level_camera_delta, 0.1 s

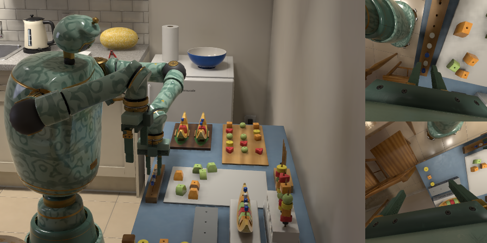R -123 591 1288, 0 100 0, 25 0 97, 110. L -97 830 1620, -1 100 0, 100 1 -8, 26. Base. Camera 1721, 0 37 93, 100 -1 0

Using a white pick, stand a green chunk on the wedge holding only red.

R500500501 L500503498499500500500 B500500500
